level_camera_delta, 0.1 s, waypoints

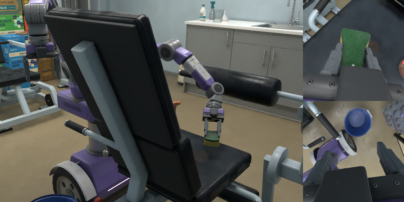R -397 309 1103, 0 100 0, -90 0 -43, 94. L 281 605 1242, -13 68 -72, -98 0 18, 45. Camera 1257, 1 34 94, 100 -2 0

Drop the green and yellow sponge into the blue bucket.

R500501500500500500500 L480430550500506501497
